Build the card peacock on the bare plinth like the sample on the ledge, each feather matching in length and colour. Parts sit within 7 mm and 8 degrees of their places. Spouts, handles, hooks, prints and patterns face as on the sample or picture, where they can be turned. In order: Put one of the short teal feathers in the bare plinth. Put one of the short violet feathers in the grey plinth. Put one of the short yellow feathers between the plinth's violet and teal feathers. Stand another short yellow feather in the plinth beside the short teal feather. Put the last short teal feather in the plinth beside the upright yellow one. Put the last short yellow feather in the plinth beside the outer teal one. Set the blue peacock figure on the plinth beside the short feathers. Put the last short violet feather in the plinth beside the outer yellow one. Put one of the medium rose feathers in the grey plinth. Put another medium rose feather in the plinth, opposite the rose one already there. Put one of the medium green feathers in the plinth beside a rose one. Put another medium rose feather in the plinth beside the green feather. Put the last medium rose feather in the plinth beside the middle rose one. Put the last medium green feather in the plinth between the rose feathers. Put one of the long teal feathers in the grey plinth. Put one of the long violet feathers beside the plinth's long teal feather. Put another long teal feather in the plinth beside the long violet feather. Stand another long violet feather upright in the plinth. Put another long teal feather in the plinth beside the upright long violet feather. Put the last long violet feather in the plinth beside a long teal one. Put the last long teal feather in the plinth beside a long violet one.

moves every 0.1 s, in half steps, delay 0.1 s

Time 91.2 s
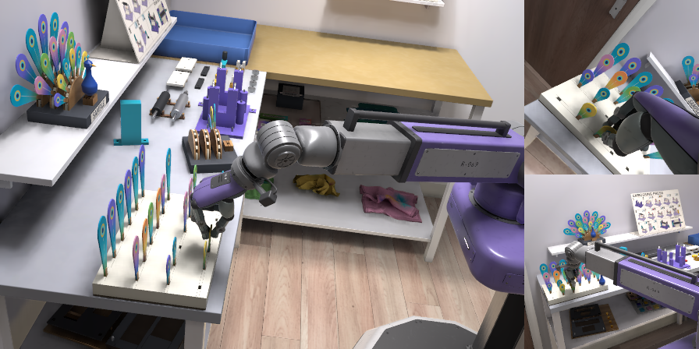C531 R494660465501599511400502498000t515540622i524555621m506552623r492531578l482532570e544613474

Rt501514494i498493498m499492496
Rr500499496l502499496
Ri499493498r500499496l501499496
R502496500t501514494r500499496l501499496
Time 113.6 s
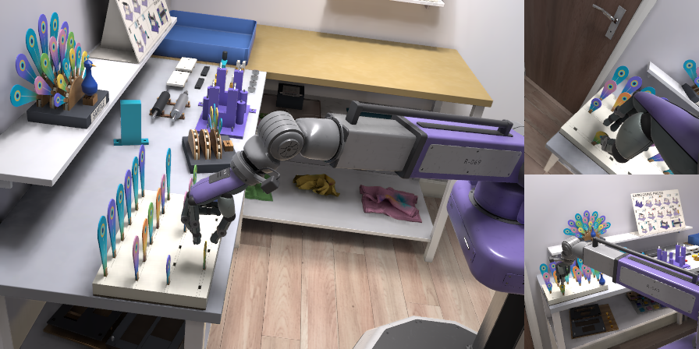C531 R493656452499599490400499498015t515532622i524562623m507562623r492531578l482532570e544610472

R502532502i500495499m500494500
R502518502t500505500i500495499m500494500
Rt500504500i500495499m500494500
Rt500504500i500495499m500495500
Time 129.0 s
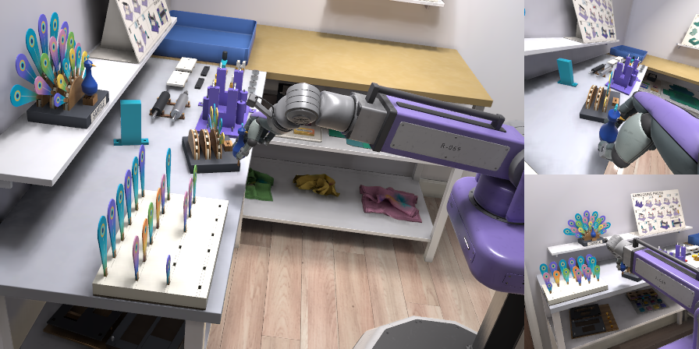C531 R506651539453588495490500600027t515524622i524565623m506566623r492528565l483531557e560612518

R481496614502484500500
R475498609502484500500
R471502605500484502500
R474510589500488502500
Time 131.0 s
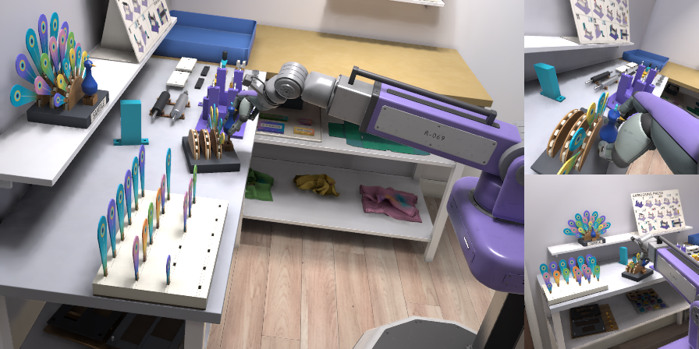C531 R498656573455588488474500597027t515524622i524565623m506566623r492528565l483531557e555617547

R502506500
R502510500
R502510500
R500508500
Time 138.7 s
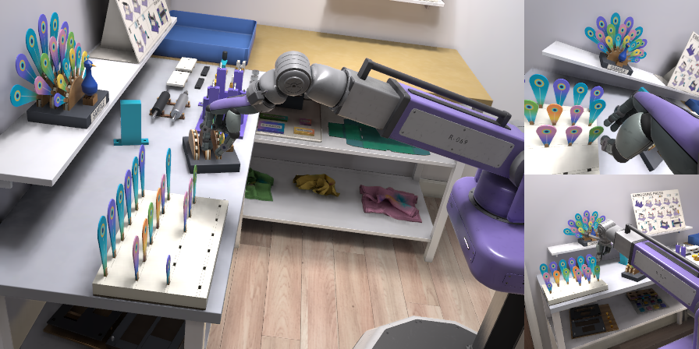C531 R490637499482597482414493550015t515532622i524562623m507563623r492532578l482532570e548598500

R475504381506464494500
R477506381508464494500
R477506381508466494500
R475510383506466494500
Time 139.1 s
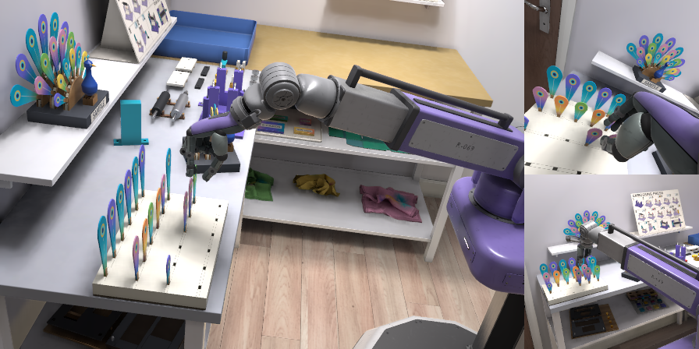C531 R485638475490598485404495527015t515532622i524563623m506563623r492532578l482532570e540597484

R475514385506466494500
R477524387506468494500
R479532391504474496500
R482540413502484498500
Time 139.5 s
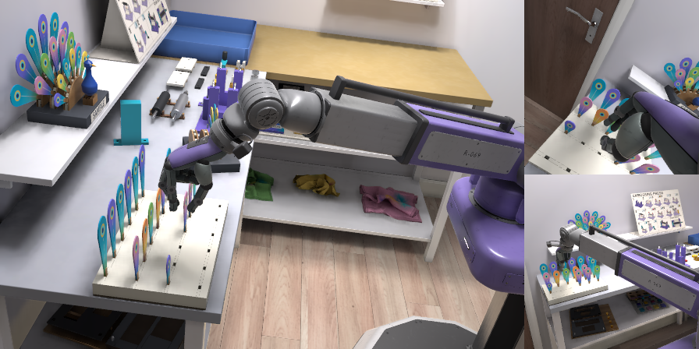C531 R481641454497599489400498506015t515532622i524563623m506563623r492532578l482532570e533598471

R490546442500490498500
R495542468
R498528488
R500514498
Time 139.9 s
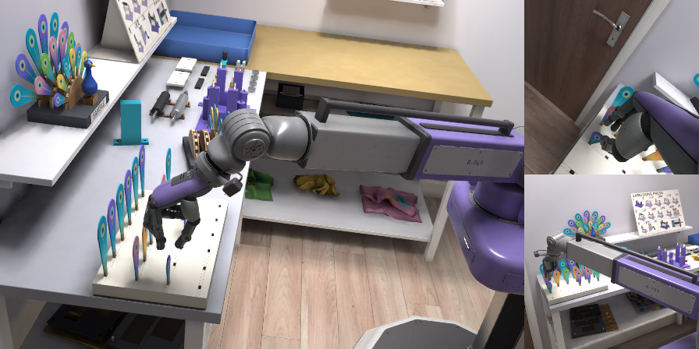C531 R478651440500599490400500498015t515532622i524563623m506563623r492532578l482532570e529606460

hold
R502498502
R502498502
hold
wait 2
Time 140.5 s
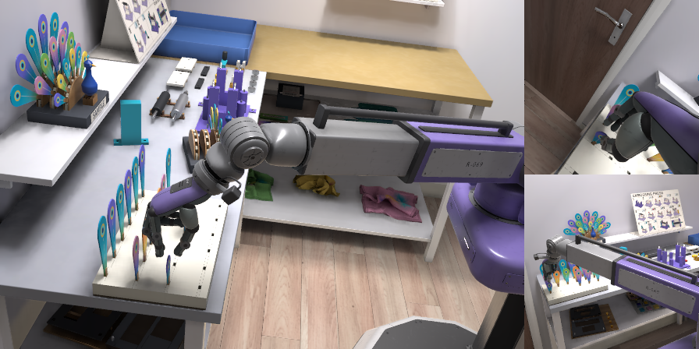C531 R478652440500599490400499498015t515532622i524563623m506563623r492532578l482532570e529607460

R502496502
R502496504
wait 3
R502516500
R502536500t500502500i500497500m500499501
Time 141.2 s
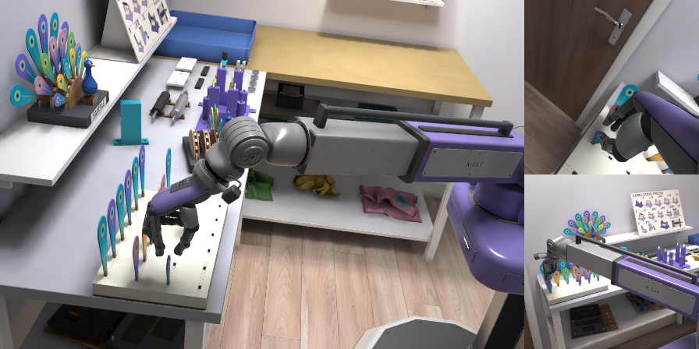C531 R478652440500599490400499498015t515532622i524563623m506563623r492532578l482532570e529607460

R502542502t500506500i500494499m500496500
R502532502m500495500
R502516502t500505500i500495499m500494500
R502506502t500505500i500495499m500495500
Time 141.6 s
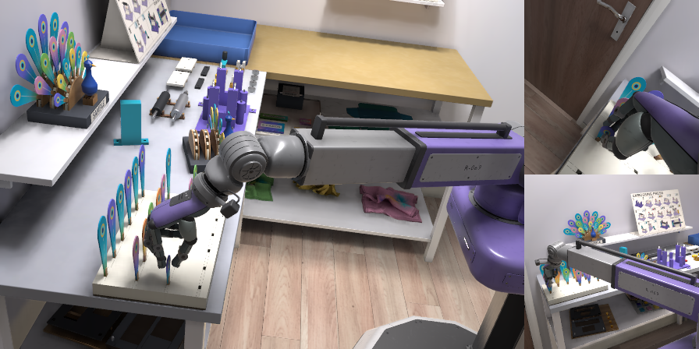C531 R478659440500599490400499498007t515537622i524558622m506559623r492532578l482532570e529613461

Rt500505500i500495499m500495500
Rt500505500m500495500
Rt500505497i499498499m500498498r500499499
Rt501511494i498495498m500496497r500499496l501499497
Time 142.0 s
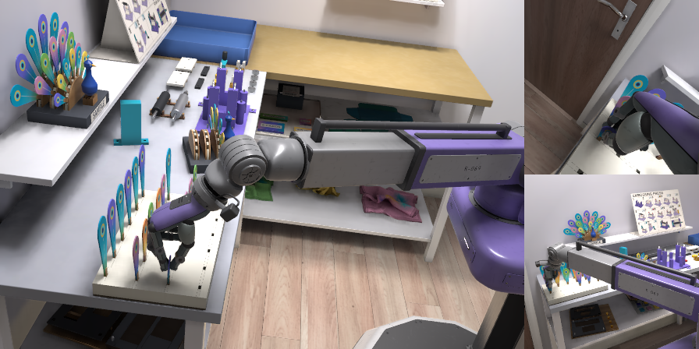C531 R478660440500599490400499498000t515540623i525554621m506554624r492532578l482532570e529614461

Rt502515492i498493498m499494496l501499496
Rr500499496l502499496
Rt502513494r500499496l502499496
Rr500499496l501499496
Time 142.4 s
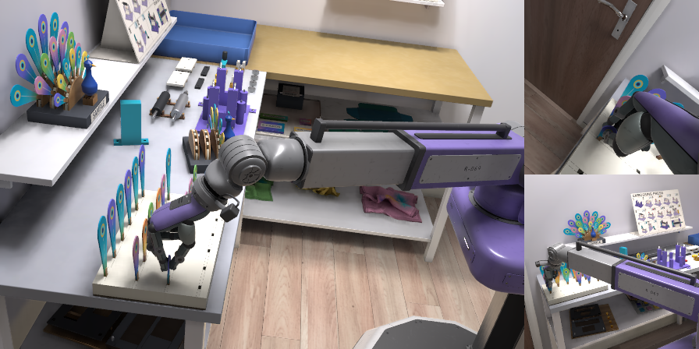C531 R478661440500599490400499498000t515542621i524553621m506554622r492531575l483531566e529614461

R502494502r500499496l501499496
R502484502r500499496l501499496
R502468502r500499496l501500497
R502452504
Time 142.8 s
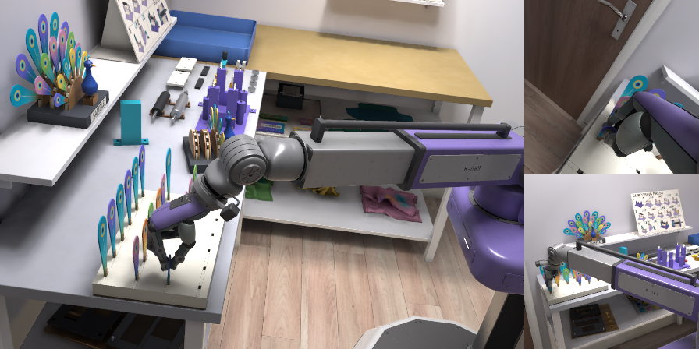C531 R478659440500599490400499498000t515541621i524553621m506553622r492529570l484530561e529612461

R504438508502500502500r500499496l500501498
R509434526508498502500
R519440555514498502500i498494498r500500496
R526458579524496503500l500501499
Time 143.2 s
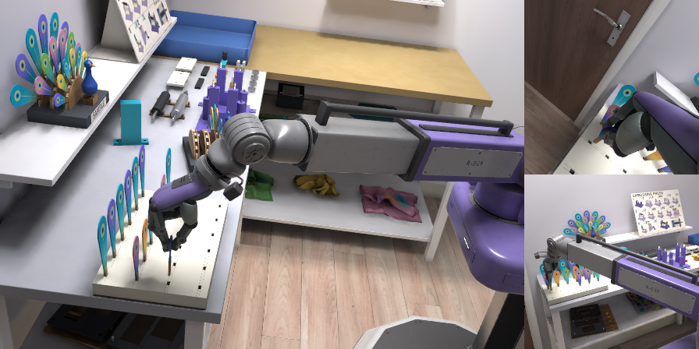C531 R479649442499600492400499497000t515541621i524553621m506553622r492528567l484530558e530604462

R531474593532494505500
R533488595536492505500r499500497
R535496599540492505500
R533504599540494505500
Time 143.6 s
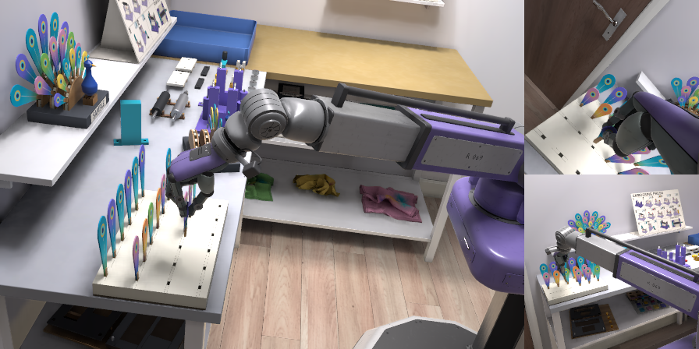C531 R484643460496599511400497493000t515541621i524553621m506553622r492529565l483531557e537599470

R533508599540494505500
R533512599540492503500
R533514599540492503500
R531518601540494505500
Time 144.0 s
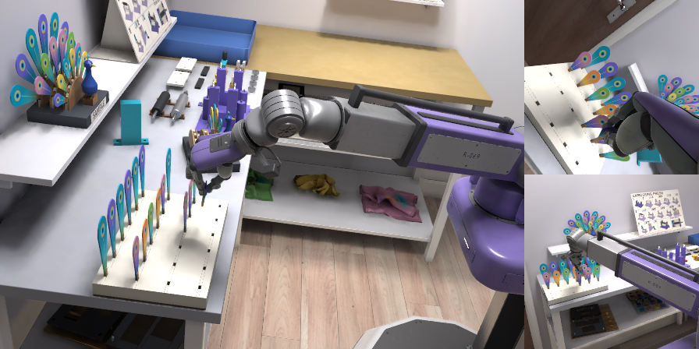C531 R491644481491592537401496487000t515541621i524553621m506553622r492529565l483531556e545603478

R529518599540494505500
R525520603540492505500
R521522603540492505500
R519524601538494505500
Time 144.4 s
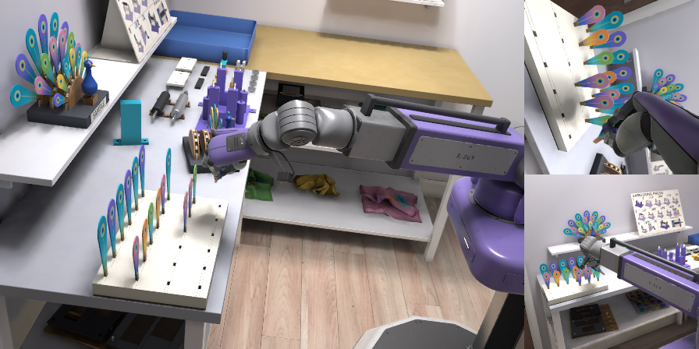C531 R496648502486578561402497481000t515541621i524553621m506553622r492529565l483531556e554611488

R515526602540494505500
R509530600536494505500
R503534602534494505500
R499532592524496503500
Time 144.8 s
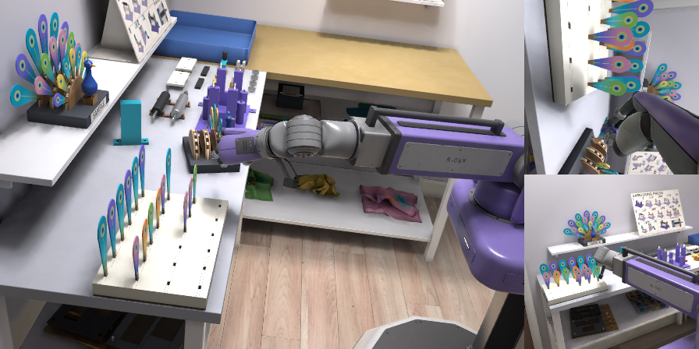C531 R499653523480559578403500476000t515541621i524553621m506553622r492529565l483531556e560622498

R496528574514496502500
R495520552506498502500
R495514534
R496506518
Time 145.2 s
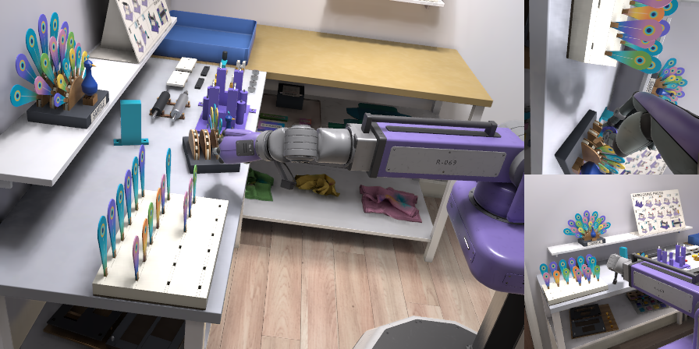C531 R498659539477549584404502473000t515541621i524553621m506553622r492529565l483531556e560631510

hold
Rt501513495
hold
hold
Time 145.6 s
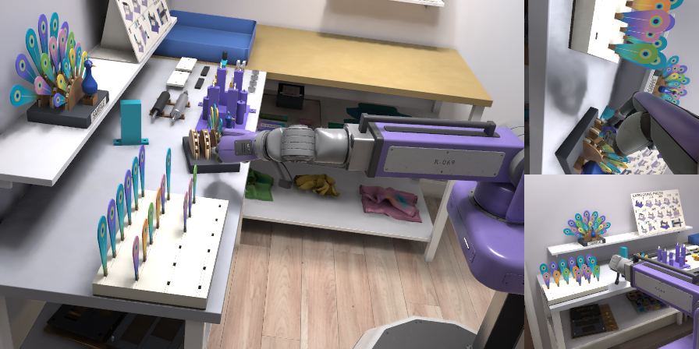C531 R497659541477549584404501473000t515541621i524553621m506553622r492529565l483531556e560631511

hold
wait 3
R502500502
R500504506500502502500
R498504510
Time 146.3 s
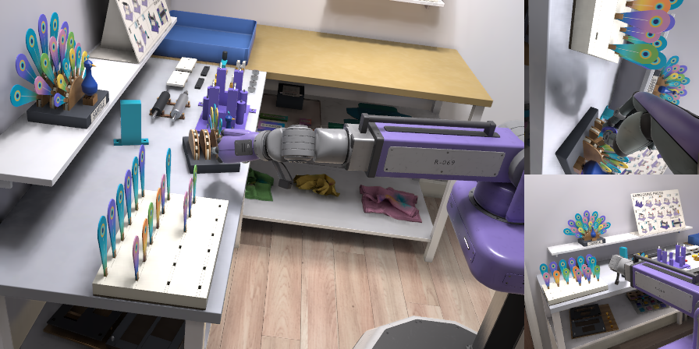C531 R497659541477549584404501473000t514541621i524552620m506553622r492529565l483531556e560631510

R498504512
R500502512
R500504512
R498504510498500502500
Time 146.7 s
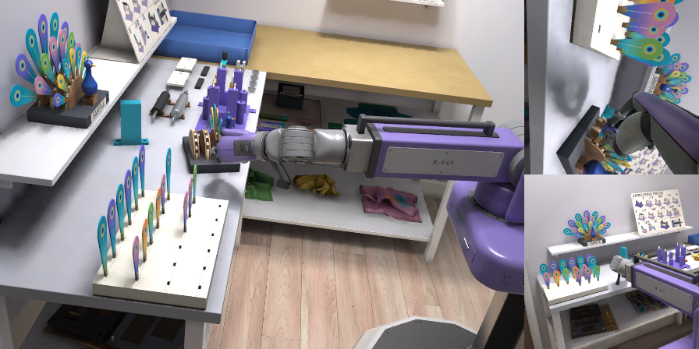C531 R497661543478549584403501474000t514541621i524552620m506553622r492529565l483531556e559632512

R498502510
R498502510500502502500
R500502512
R500504512
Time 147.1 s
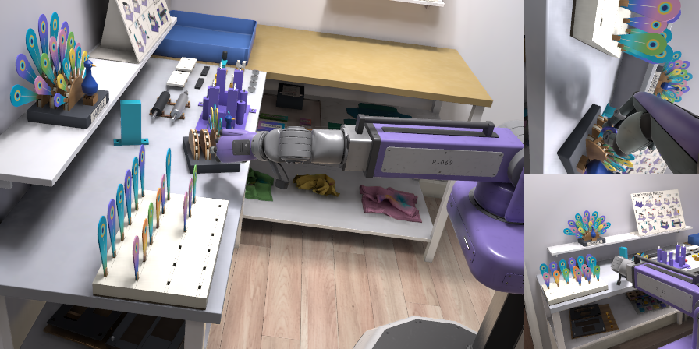C531 R496662545478549584403500475000t514541621i524552620m506553622r492529565l483531556e559633513

R500502512
R498502510498502502500
R498502510
R498504510
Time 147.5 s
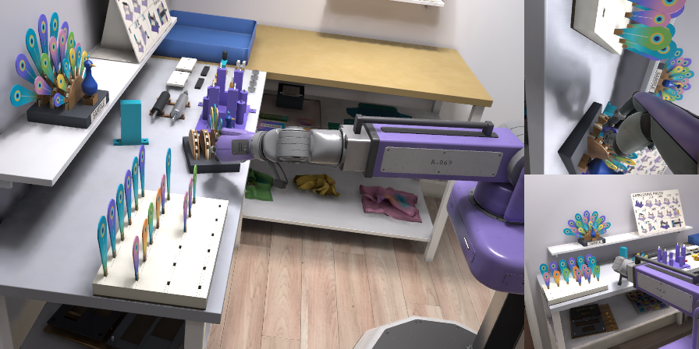C531 R496662547478549584403499476000t514541621i524552620m506553622r492529565l483531556e558634515

hold
R502498502
hold
hold
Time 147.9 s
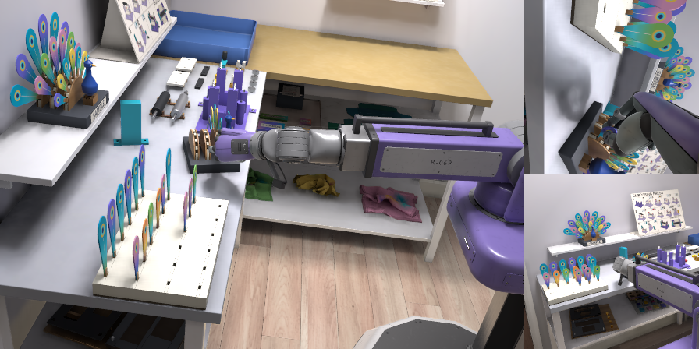C531 R496663548478549584403498476000t514541622i524552620m506553622r492529565l483531556e558634515

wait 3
R500500500t503513495
Rt501506498i499497499m500497499r500500499
R502502500t499500500i500501500m500501500r500500501l501500500
Rt500499500r499500500l499500500
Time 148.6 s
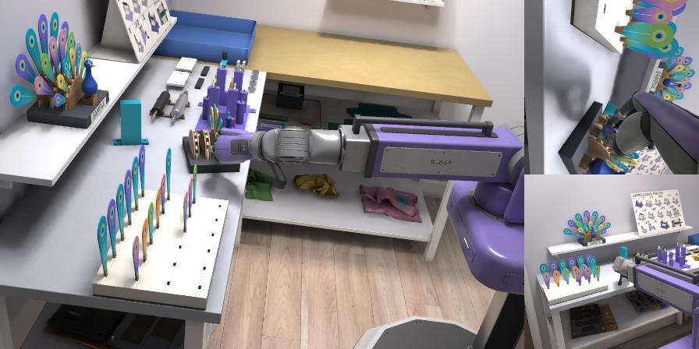C531 R495663547478549584403498476000t514540622i523552620m506554622r492529565l483531556e558634515

R502502500m500501500r500500499l499500500
Rt500500499i500501500r500500499l500500501
R500502500t500499500m500502500l501500500
Rt500495500i500506502m500505500r500500501l501500502
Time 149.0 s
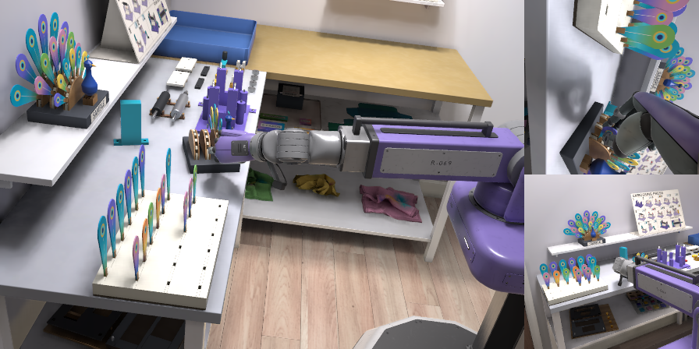C531 R496663547478549584403499476001t514539622i524554621m506555622r492529565l482531556e558635515

R502498498t501492500i500508502m500507500r500500505l500500505
R504484492t501495500r500502509l500500510
R507466480l500499508
R507450462498500500500r500501505l500501507
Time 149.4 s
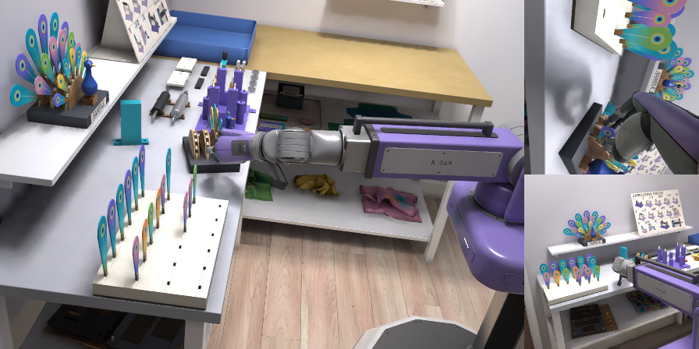C531 R496661545478549584403498476015t515532622i524562623m506562622r492530573l482531564e559633513

R506442444494500500500r500501503
R500446422484502498500r499501503l500502504
R495454406476504497500r499501503
R489462398468506495500
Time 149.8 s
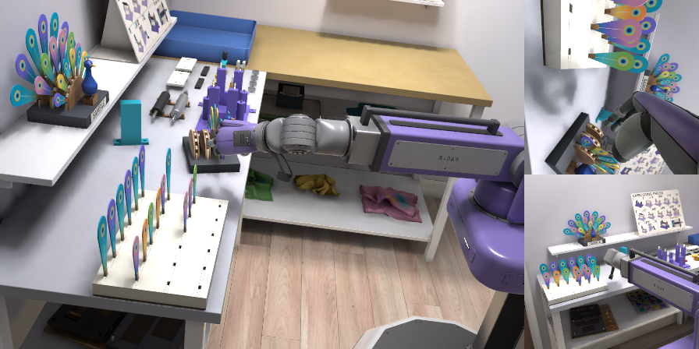C531 R496651533479556580403498477015t515532622i524562623m506562623r491531577l482532568e558624506

R489466398464506495500l500500502
R485468396460506495500
R483470397460506495500
R477472399458506495500
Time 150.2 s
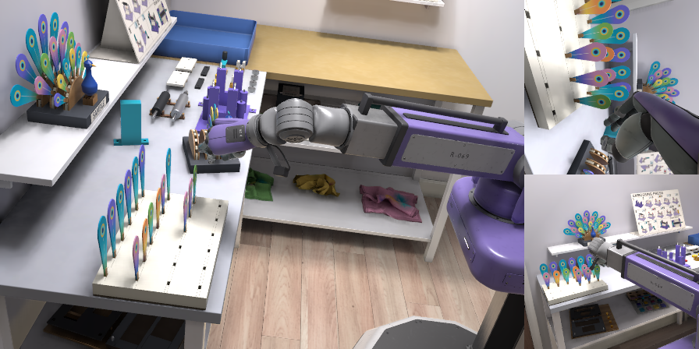C531 R493645508485577562402496483015t515532622i524562623m506562623r491531579l482532570e551610491

R475474401460504495500
R469474401460504495500
R465474405460506495500
R461474407458506495500
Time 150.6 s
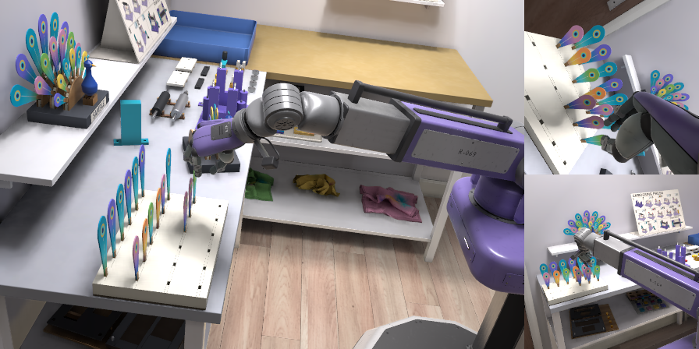C531 R488641489490590543401495487015t515532622i524562623m506562623r491531579l482532570e545603484

R458476409460506495500
R454478411460504495500
R450478411460504497500
R448480411460506497500
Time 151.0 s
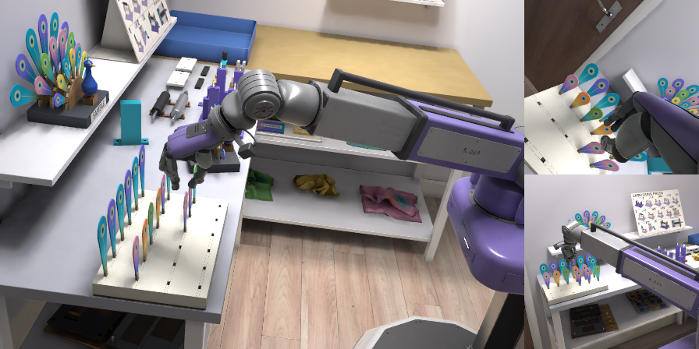C531 R477637466495599513400496493015t515532622i524562623m506562623r491531579l482532570e530594474

R448486411460506497500
R448500413462506497500
R452514419468504497500
R464530437478502497500
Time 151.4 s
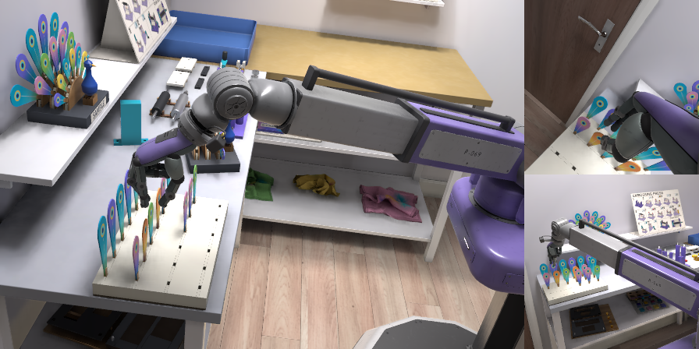C531 R468636449498600491400498497015t515532622i524562623m506562623r491531579l482532570e521592468

R477538461488500500500
R490534484
R498524494
hold
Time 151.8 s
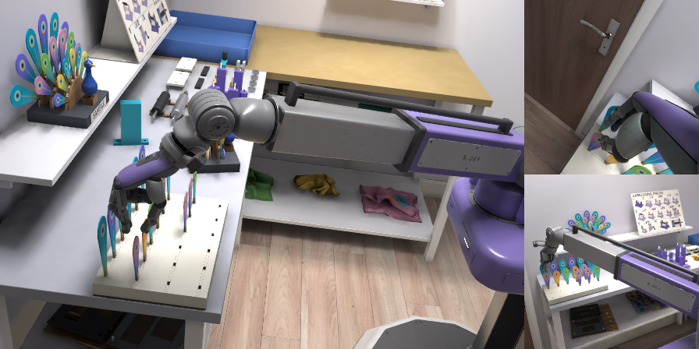C531 R464643441499599483400498498015t515533622i524562623m506562623r491531579l482532570e515599463

R502502502
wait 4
R502496502
hold
hold
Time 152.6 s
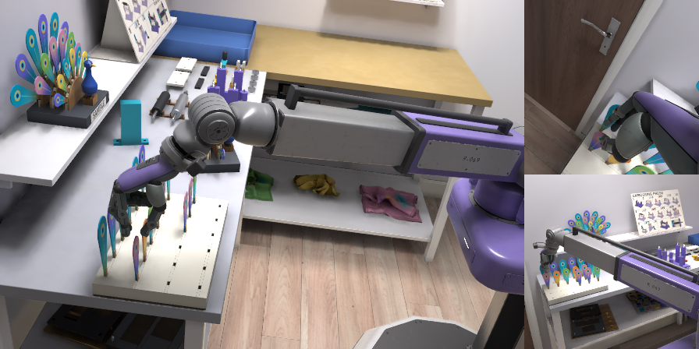C531 R463644441499599483400498498015t515533622i524562623m506562623r491531579l482532570e515600463

R502496502
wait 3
R504508502
R504522502t500502500i500498499m501499500
R502536502t500505500i500495499m501496500
R502540502498502500500i500497499
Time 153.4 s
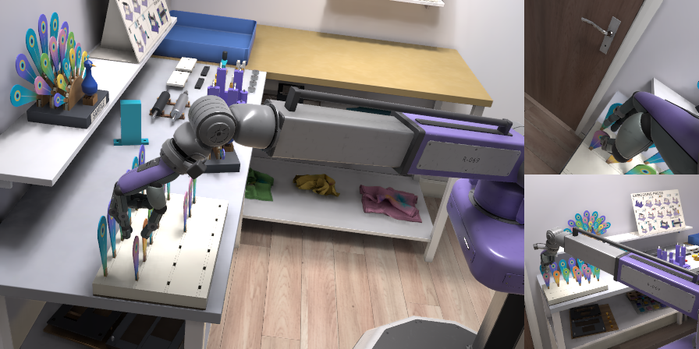C531 R464646441499599483400498498014t515533622i524562623m506562622r491531579l482532570e515602463

R502532502t500504500i500499500m500496500
R502520502t500504500m500496500
Rt500504500m500496500
R502500502t500504500i500498500m500496500
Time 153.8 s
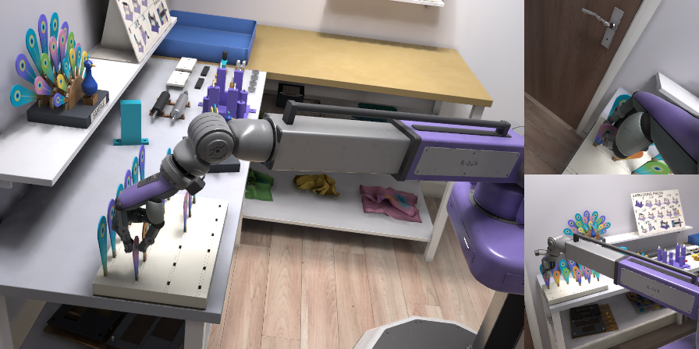C531 R464653441499598482400498499005t515538622i524559622m507557623r491531579l482532570e516608464

Rt500504500i500496499m500496500
Rt499500500i500496499m500496500
Rt500499500i500496499m499500500
Rt500505498i499499500m499498499r500500499
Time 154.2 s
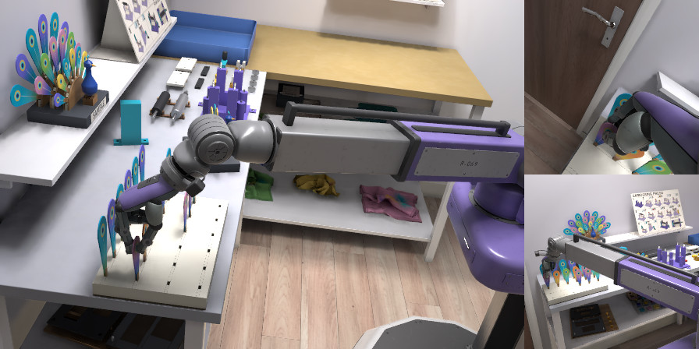C531 R464653441499598482400498499000t515540623i524556622m507553623r491531579l482532570e516608464

Rt501513495i499498500m499496498r501499496l501500498
Rt502517493i499496499m499493497l502499496
Ri499494498m499492496r500499496
R502496502m500491496r500499496l502499496
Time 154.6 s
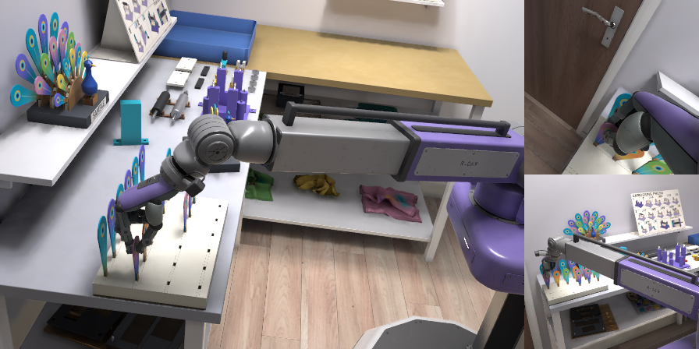C531 R464653441499598482400498499000t515542622i523556621m506554623r492531576l482532568e516608464

R502494502r500499496l501499496
R502484502r500499496l501499496
R502468502r500499496l501499496
R502452502r500499496l501500497
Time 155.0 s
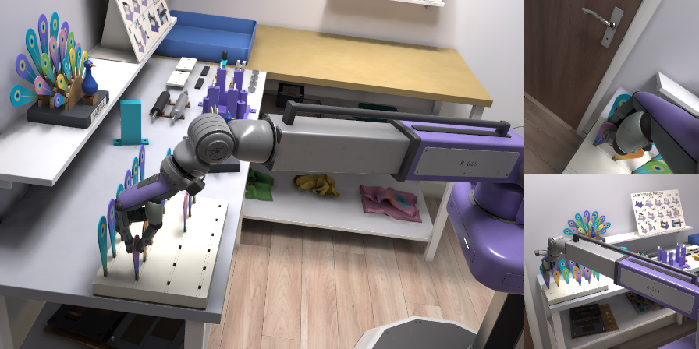C531 R464652441499598482400498499000t516542622i524556621m507553623r492530572l484530563e516607464

R502440502502498500500r500499496l500500497
R504422502504498500500r500499496
R506402504508496500500
R510388510516496502500r500500496l500501499
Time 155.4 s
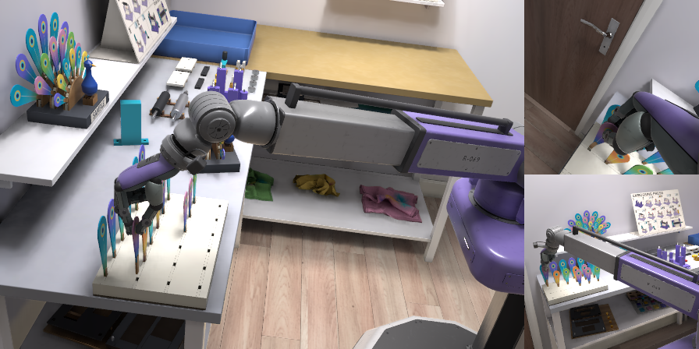C531 R464639441499599484400498498000t516542622i524556621m507553623r492528568l483530559e515593463

R513386520522494503500
R521394533524492503500
R531410547524492503500
R540436561526492503500t501514494r500500497l501500500
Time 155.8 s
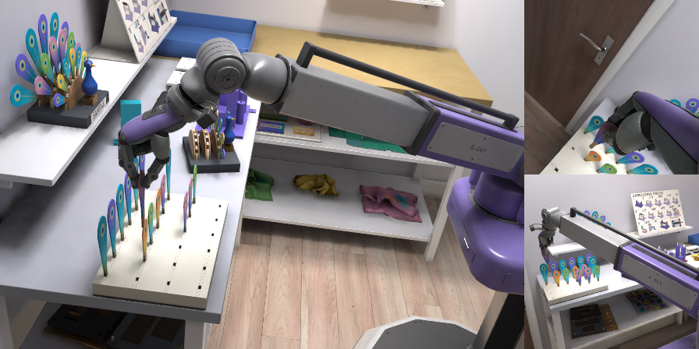C531 R467617447497600499400497492000t516542622i524556621m507553623r492528566l483531557e519574463

R550466575526492501500
R554496585526490501500
R554522589528490503500
R554536591528492503500
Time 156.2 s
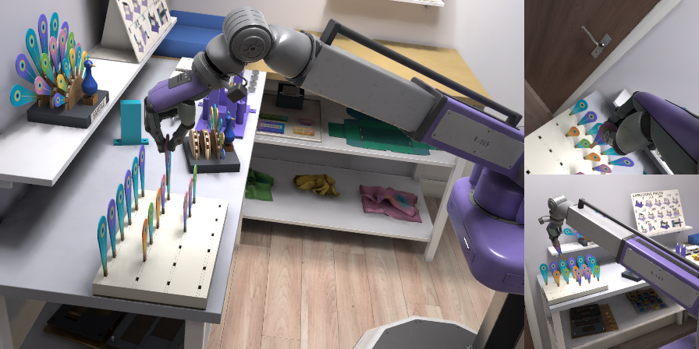C531 R475611460496599514401498487000t516542622i524556621m507553623r492528564l483531557e526571469

R550542591528492503500
R545544595528492503500
R543546597530492503500
R535546595528492501500
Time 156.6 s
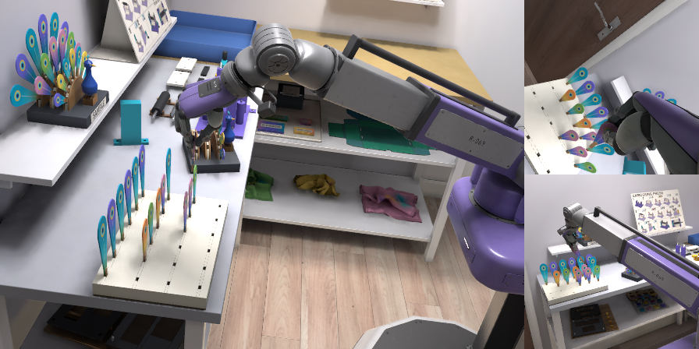C531 R486621482491593535402499479000t516542622i524556621m507553623r492528564l483531556e541583482

R531546597528490501500
R523548599528490503500
R519550599528492503500
R513550600528492503500t500514494i499495499m498491495
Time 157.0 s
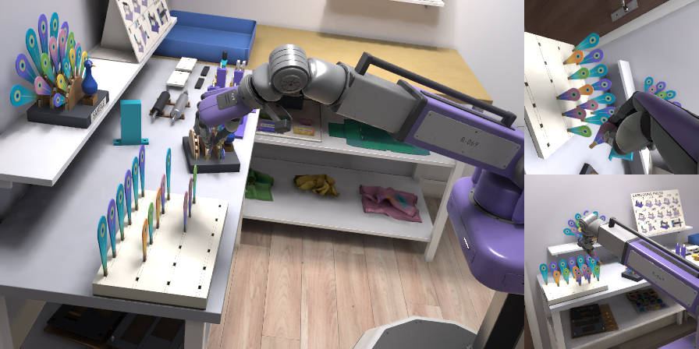C531 R491630502487584552404502473000t516542622i524556621m507553623r492528564l483531556e548595494

R509552600528492503500
R505554598524492503500
R501554596520494503500
R498548584514496502500
